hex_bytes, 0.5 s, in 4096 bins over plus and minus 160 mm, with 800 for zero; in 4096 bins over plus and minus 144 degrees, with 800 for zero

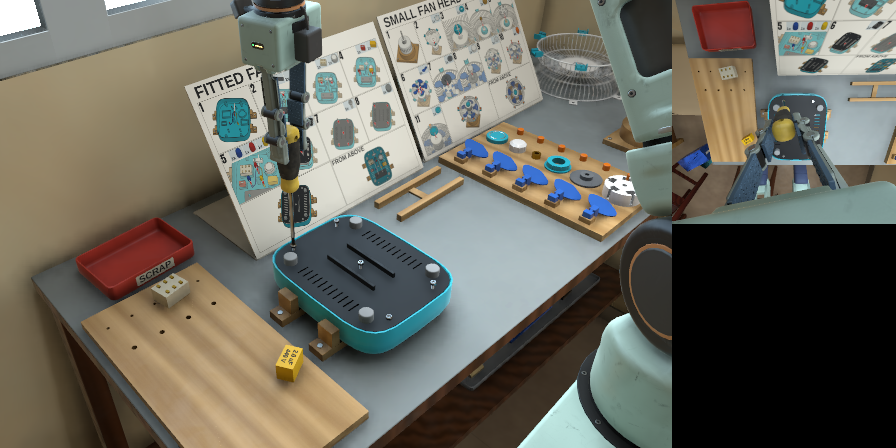R -71 438 788, 0 100 0, 54 0 84, 31. Base. Camera 1469, -1 59 81, 100 1 0

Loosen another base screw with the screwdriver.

8177E17F9801801B72D79800800800
